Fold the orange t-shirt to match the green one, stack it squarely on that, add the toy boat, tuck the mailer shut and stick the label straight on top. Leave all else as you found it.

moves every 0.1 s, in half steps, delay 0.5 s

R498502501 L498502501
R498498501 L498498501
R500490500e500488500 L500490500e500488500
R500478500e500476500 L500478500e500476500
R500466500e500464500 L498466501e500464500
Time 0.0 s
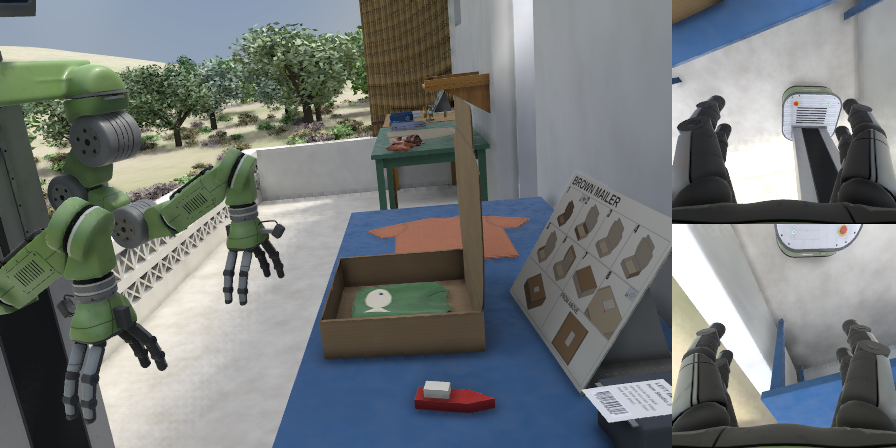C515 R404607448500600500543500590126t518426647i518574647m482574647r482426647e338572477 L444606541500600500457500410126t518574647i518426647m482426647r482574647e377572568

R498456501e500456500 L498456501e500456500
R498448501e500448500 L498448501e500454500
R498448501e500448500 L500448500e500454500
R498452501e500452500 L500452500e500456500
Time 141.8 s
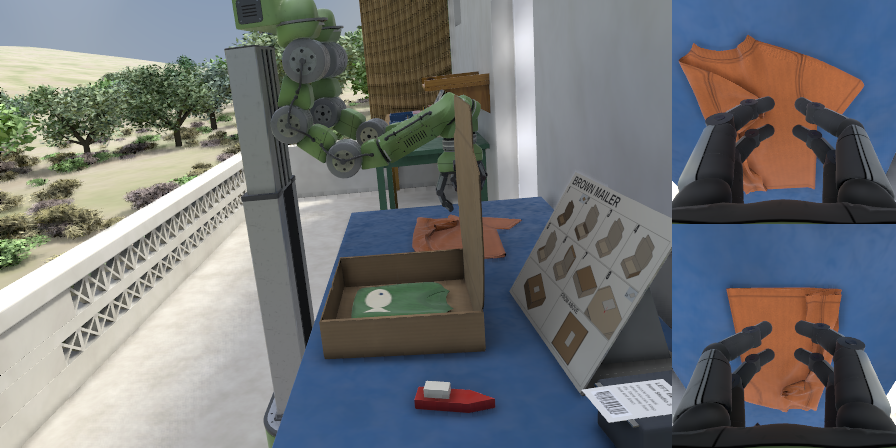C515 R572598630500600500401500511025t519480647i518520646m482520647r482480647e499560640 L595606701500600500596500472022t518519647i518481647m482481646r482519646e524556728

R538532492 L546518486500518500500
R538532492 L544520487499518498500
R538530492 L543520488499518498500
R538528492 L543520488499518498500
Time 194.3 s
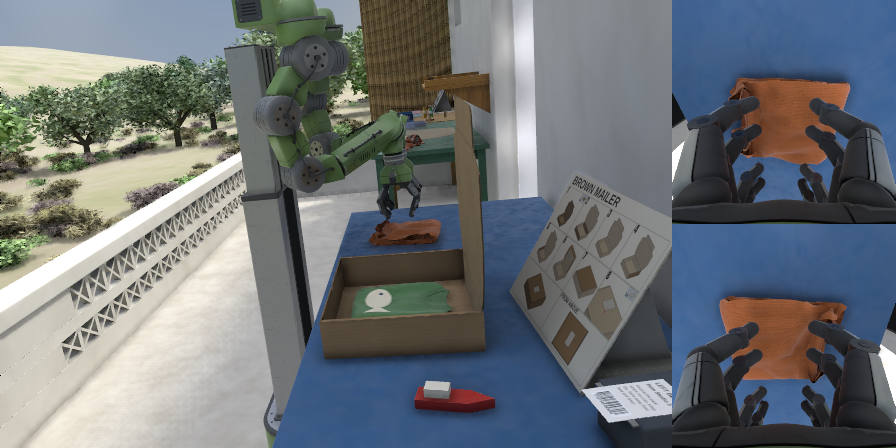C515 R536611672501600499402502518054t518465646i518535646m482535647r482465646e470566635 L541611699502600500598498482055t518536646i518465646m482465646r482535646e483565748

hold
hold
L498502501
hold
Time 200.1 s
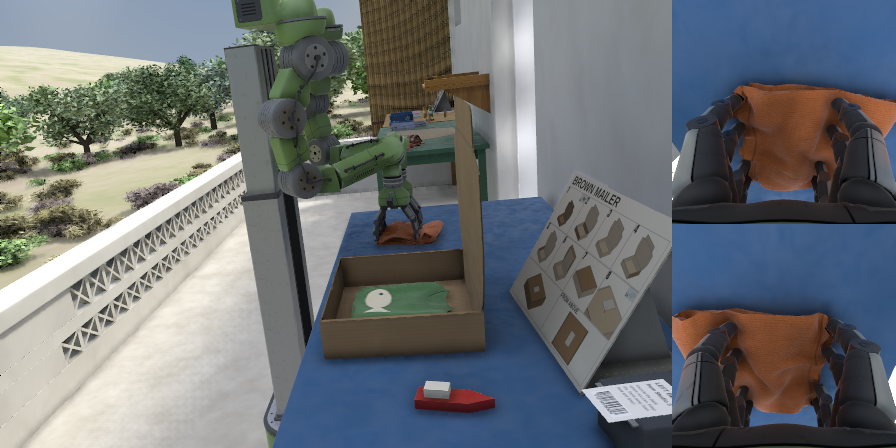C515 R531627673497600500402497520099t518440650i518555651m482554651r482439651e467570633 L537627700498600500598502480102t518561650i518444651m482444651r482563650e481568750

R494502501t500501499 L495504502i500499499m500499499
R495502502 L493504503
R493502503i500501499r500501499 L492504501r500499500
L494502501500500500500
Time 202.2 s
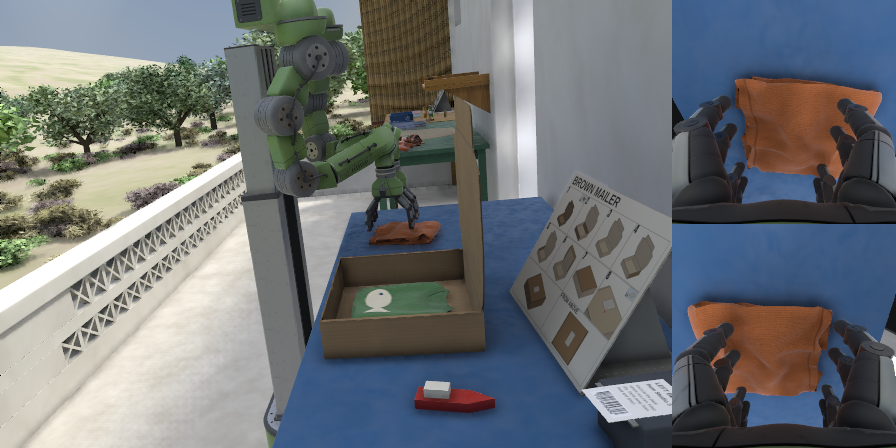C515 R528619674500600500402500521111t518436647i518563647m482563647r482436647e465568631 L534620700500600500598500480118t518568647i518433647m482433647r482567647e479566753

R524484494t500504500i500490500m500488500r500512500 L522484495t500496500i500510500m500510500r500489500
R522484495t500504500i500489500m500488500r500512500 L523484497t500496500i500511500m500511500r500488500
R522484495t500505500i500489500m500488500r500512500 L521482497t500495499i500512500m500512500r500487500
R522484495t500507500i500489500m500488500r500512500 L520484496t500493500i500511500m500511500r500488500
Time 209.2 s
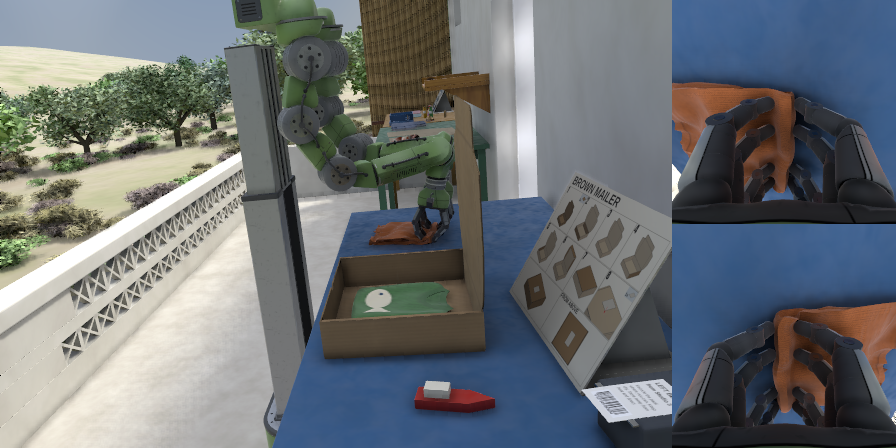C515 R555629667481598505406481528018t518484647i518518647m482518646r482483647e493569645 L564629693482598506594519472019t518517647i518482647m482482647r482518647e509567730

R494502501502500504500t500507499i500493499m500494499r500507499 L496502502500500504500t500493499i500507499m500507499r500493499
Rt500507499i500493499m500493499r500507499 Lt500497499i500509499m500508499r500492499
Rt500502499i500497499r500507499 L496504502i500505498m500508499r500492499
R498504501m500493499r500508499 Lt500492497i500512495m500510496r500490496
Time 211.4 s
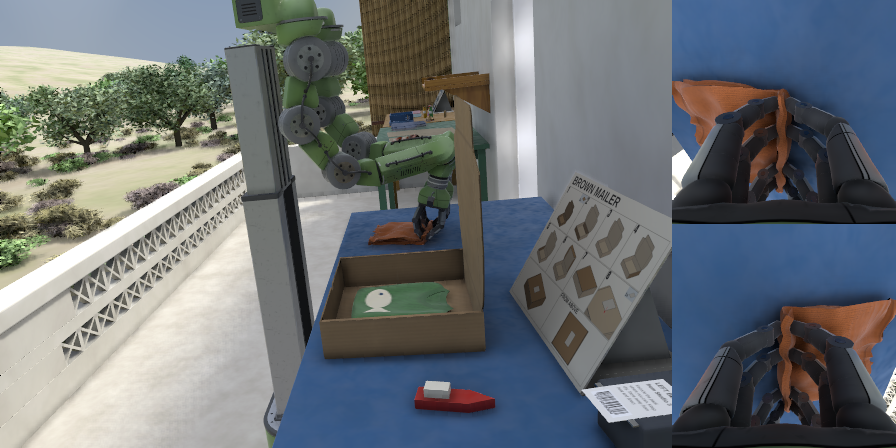C515 R554627667474596508408473528003t518494647i518512647m482511647r482493647e495568645 L562627694475596508592527473002t518507647i518488647m482491647r482509646e512566728

R488452503496496486500 L485452505498498486500
R488454503495496485500 L485456505498496486500
R488456503495496485500 L485456505495496485500
R488456503495496485500i500459473e472482491 L484456503495496485500e481498511
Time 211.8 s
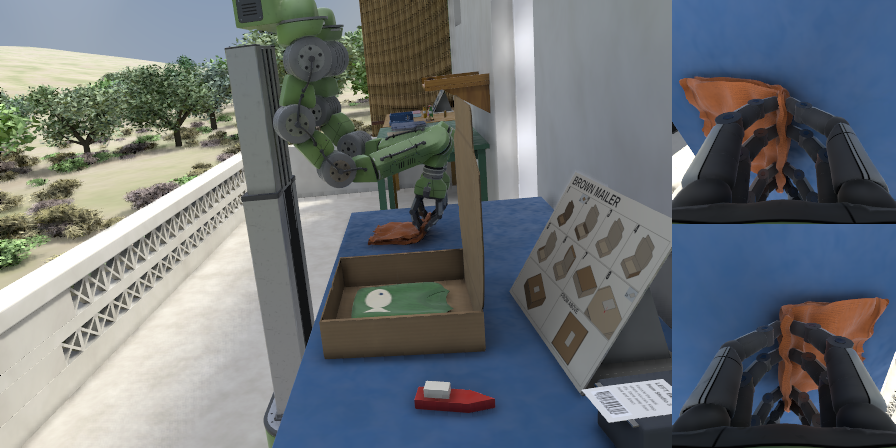C515 R553619668480598506406480527003t518493647i518512647m482511647r482493647e492567645 L560619694481598505594520473002t518507647i518489647m482491647r482509646e508565730

R486456504495496485500e471480489 L482456504497496484500
R486454504496496482500 L482456504497496484500m500539473
R488452503496496480500 L484454503496496482500
R490450502496494480500 L486450502496494480500
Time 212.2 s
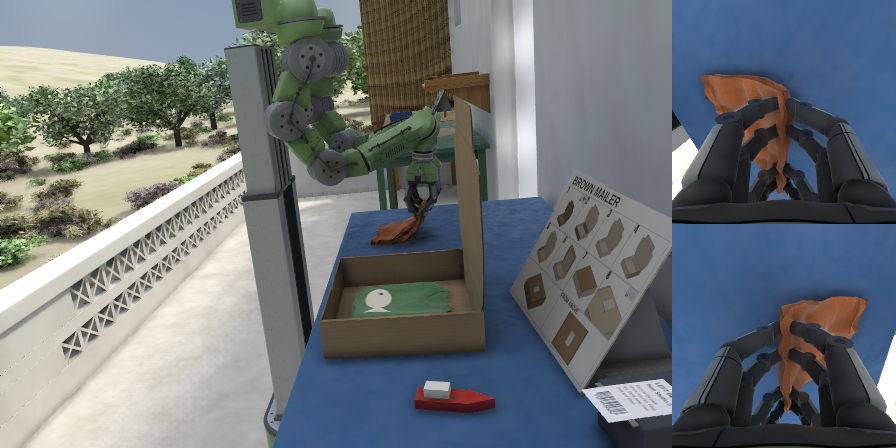C515 R551609668491600502404491526002t518493647i518512647m482511647r482493647e486564643 L558609695492600502596509475002t518507647i518489647m482491647r482509646e501563734

R491450500496494480500 L486448502496494480500
R491448500495494478500 L484448503496494480500
R492448501495494478500 L484448503497494479500
R492448501497494479500e491496491 L486448502497494477500e478484525
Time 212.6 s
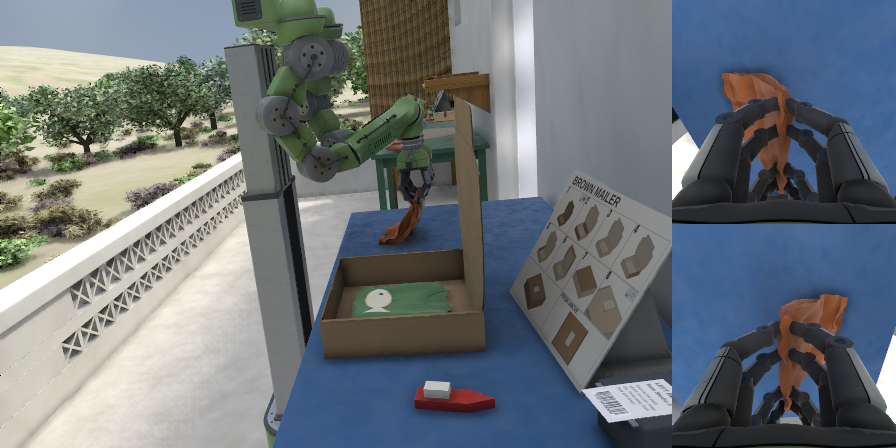C515 R549600669502600500403502523002t518493648i518512647m482511647r482493647e480561641 L555600695503600499597497477002t518507647i518489647m482491647r482509646e495563738

R494450501497494479500 L489450500497494479500
R496452502497496479500e486488482 L494452501497496479500e495494509
R498452501496496480500 L496452500497496479500
R497450499496496480500 L496452500497496479500
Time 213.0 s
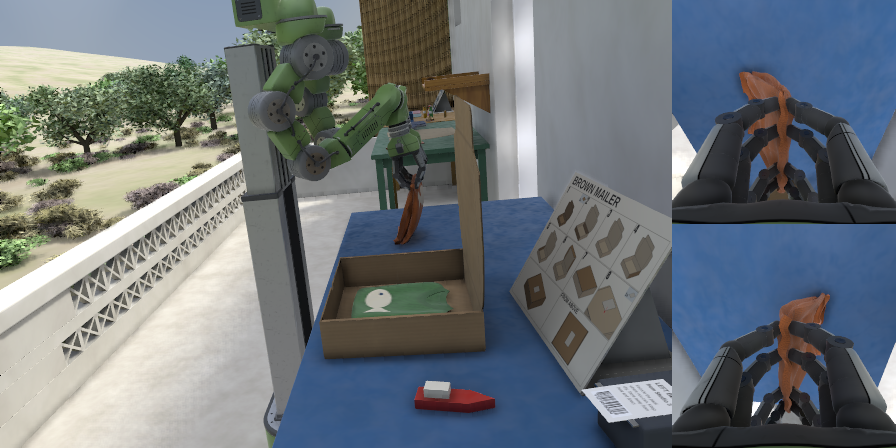C515 R547588669518598497404518519002t519493648i518511647m482511647r482493647e474559638 L552588696518598496597482481002t518507647i518489647m482491647r482509646e489562743

R497450499497496477500 L494452501497496479500
R498452501497496477500 L494450501497496479500
R498452501497496479500t500531480 L494450501497498479500
R500452500497498479500 L496452500497498479500
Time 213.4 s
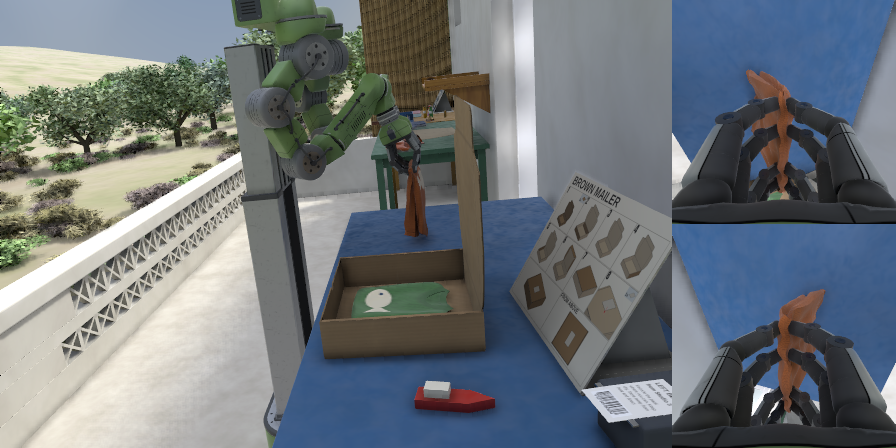C515 R547576669535594495407535514002t519493648i518511646m482510646r482493647e471558635 L550576696535593495592464486002t518507647i518489647m482491647r482509647e486559747

R500462500499498483500m500462475 L498464501499498483500
R500474500499498487500 L500474500499498487500
R500480500498500490500 L500480500500498491500
R498482501499500492500 L498482501499500492500
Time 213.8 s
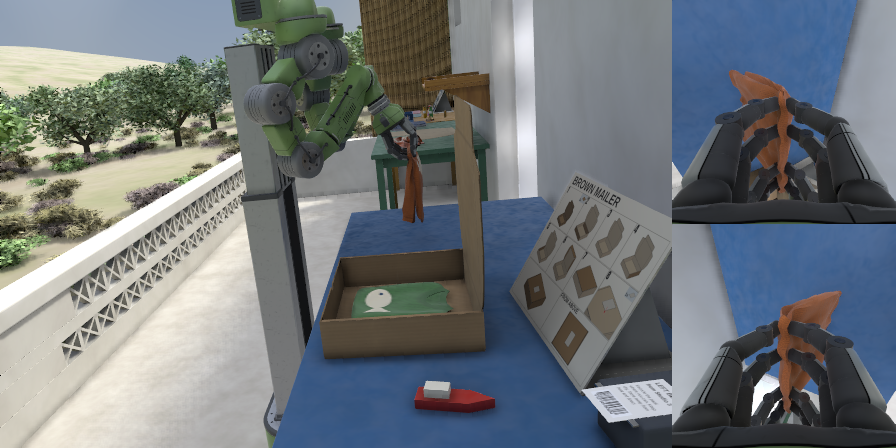C515 R546564669549587494414550510002t519492648i518511646m482510646r482493647e470556632 L550564696549587494586450490002t518507647i518489647m482492646r482509647e486559749

R498488501i500461475 L498488501
R500496500499500498500
R500502500
hold
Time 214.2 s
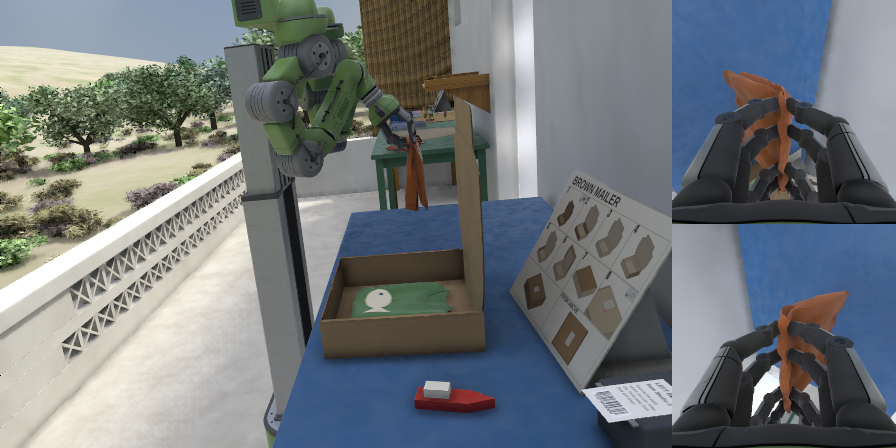C515 R547556669559581494420559509002t519492648i518510646m482510646r482493647e470555629 L549556696559581493580441491002t518507647i518489647m482492646r482509647e487559750

hold
hold
hold
L502502499
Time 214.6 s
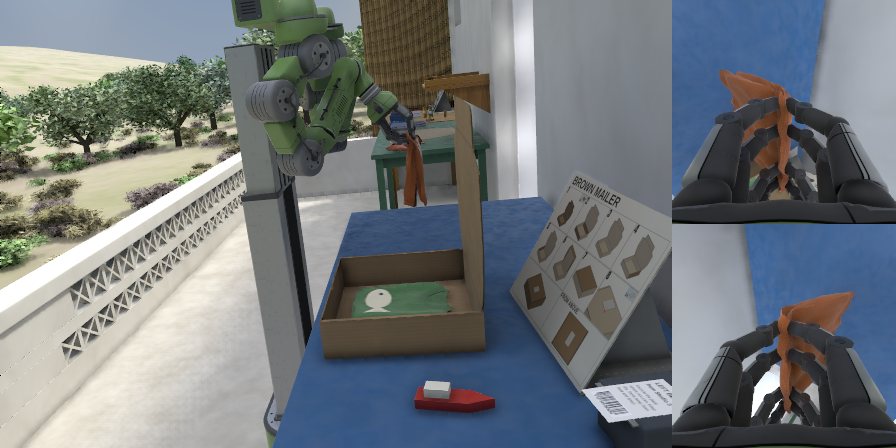C515 R547554669561579493421561509002t519492648i518510646m482510646r482492647e470554629 L549554696561579493578439492002t518507647i518489647m482492646r482509647e488559750

hold
hold
hold
hold
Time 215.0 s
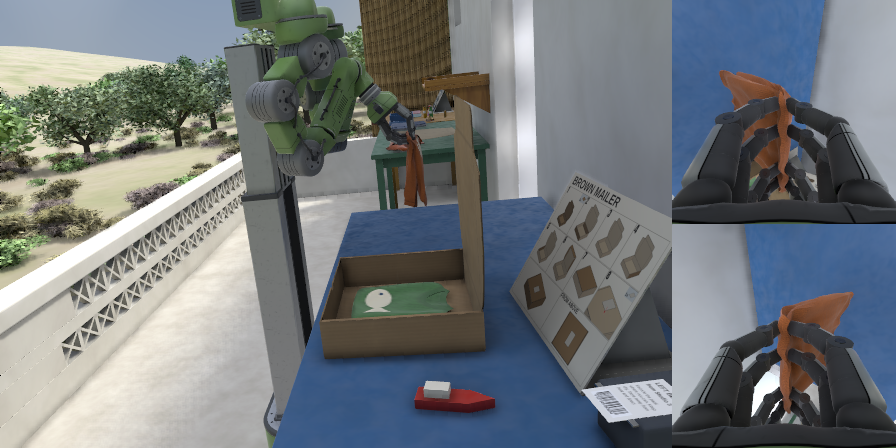C515 R547554669561579493421561508002t519492648i518510646m482510646r482492647e470554629 L549554696561579493579439492002t518507647i518489647m482492646r482509647e488559750

hold
hold
B500495500
B499488500
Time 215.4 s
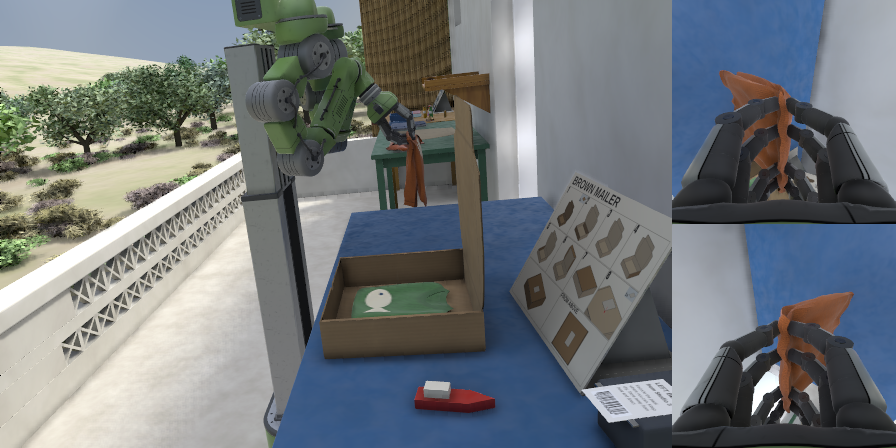C515 R547554669561579493421561508002t519492648i518510646m482510646r482492647e470554629 L550554696561579493579439492002t518507647i518489647m482492646r482509647e488559750

B498481500
L499502492502500499500 B496474500
B495467500
B495461501
B494456501
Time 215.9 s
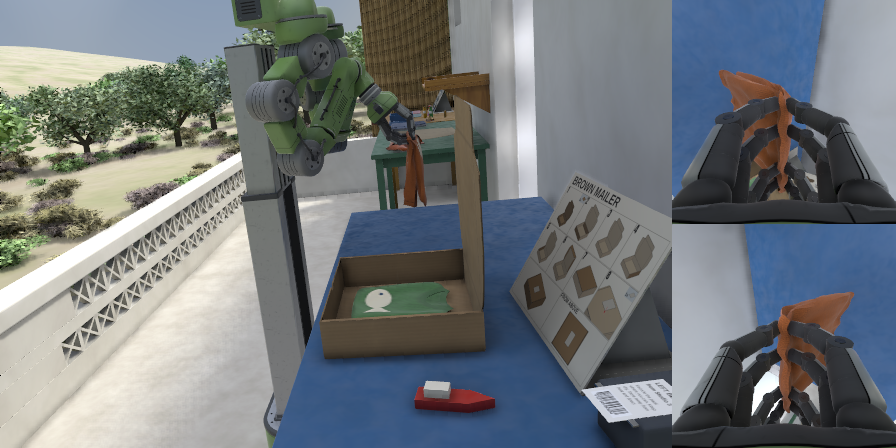C515 R547554669561579493421561508002t519492648i518510646m482510646r482492647e470554628 L550554696561579493579439492002t518507647i518489647m482492646r482509647e488559749

L499502498 B493451501
B493446500
B492442500
B492439500
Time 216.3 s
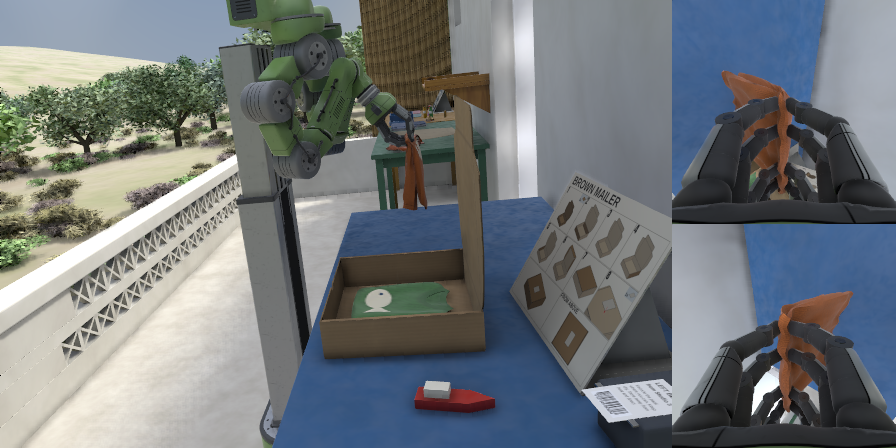C515 R544554659561579493421561508002t519492648i518510646m482510646r482492647e467554618 L547554686561579493578439491002t518507647i518489647m482492646r482509647e485559739

B491436501
B491434501
B491433501
B491433500
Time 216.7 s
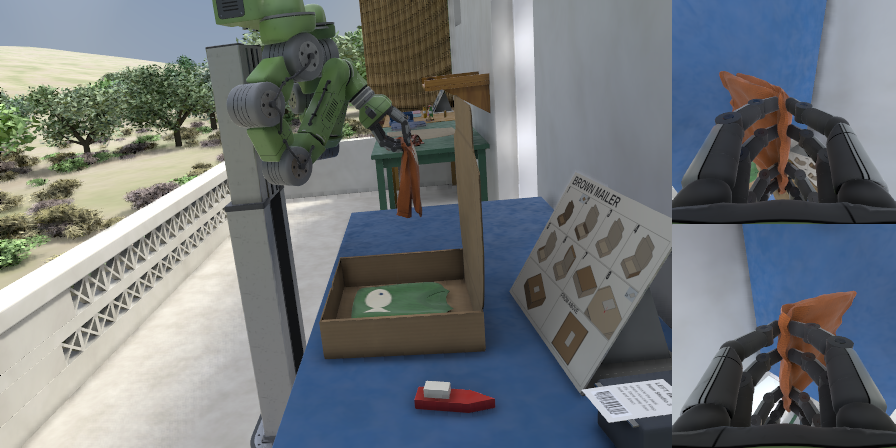C515 R540554642561579493421561508002t519492648i518510646m482510646r482492647e463554598 L543554669561579493578439492002t518507647i518489647m482492646r482509647e480559719

B491434500
B491435501
B491437501
B492440501
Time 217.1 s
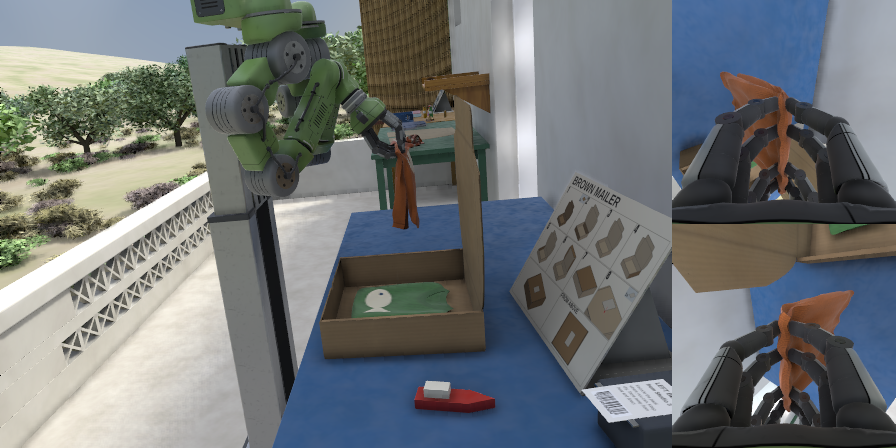C515 R533554612561579493421561508002t519492648i518510646m482510646r482492647e456554572 L535554639561579493578439492002t518507647i518489647m482492646r482509647e473559693

B492443500
B493447500
B493452500
B494458501
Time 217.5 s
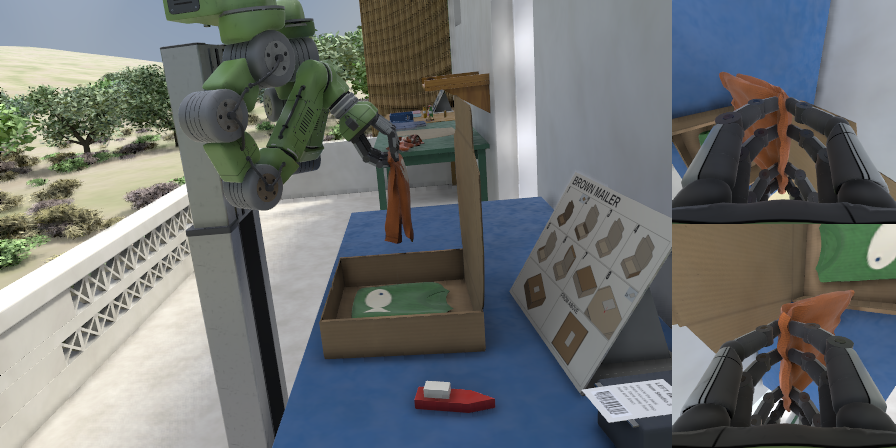C515 R526554584561579494421561508002t519492648i518510646m482510646r482492647e449554544 L528554612561579493578439492002t518507647i518489647m482492646r482509647e466559665

B495463501
B496469500
B497476500
B498482500
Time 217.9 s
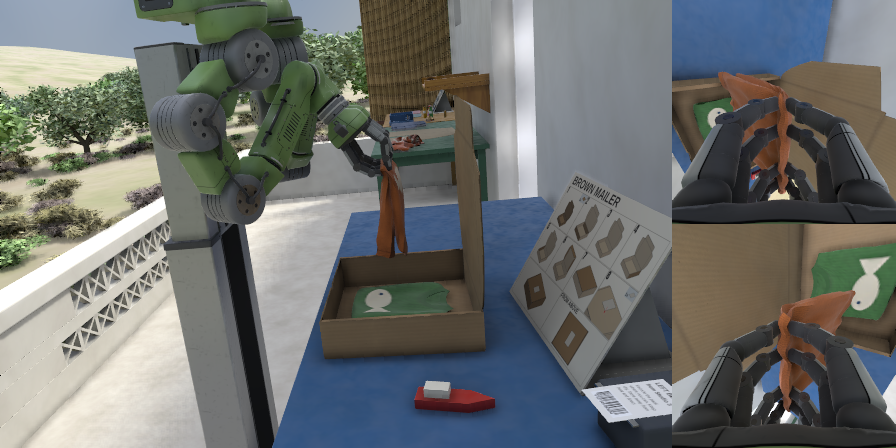C515 R520554560561579494421561508002t519492648i518510646m482510646r482492647e443554520 L522554588561579494578439492002t518507647i518489647m482492646r482509647e460559641

B499489500
hold
hold
hold
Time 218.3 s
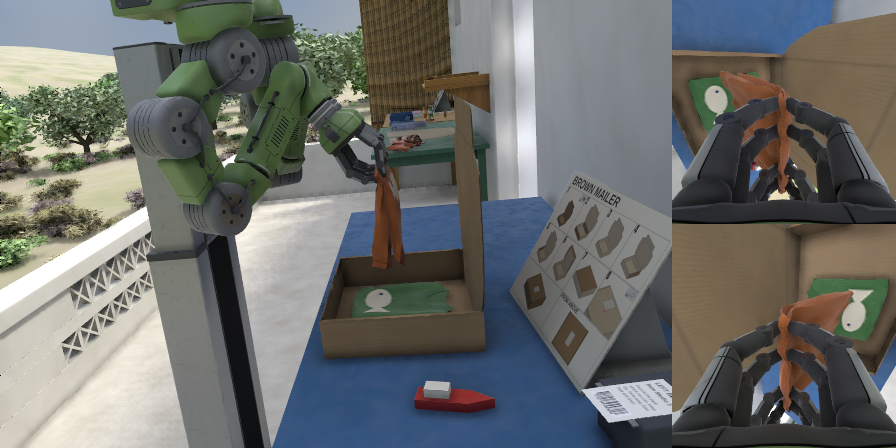C515 R516554544561579494421561508002t519492648i518510646m482510646r482492647e440554504 L518554572561579494578438492002t518507647i518489647m482492646r482509647e456559625

hold
hold
hold
hold
